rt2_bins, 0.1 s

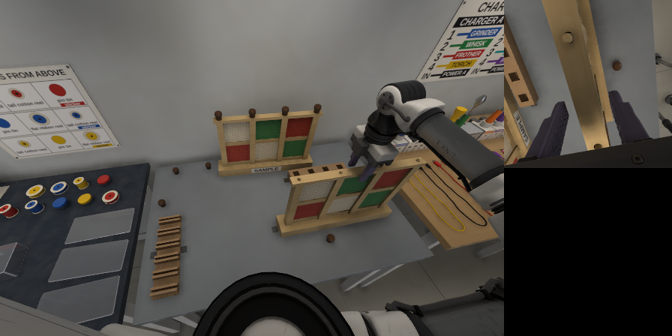R 698 -183 1013, 0 0 -100, -91 -42 0, 48. Base. Head 14 48. Camera 247 19 1453, 65 16 -74, 24 -97 0

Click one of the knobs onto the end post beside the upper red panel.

0 128 128 128 128 128 128 139 128 128 128 128 128
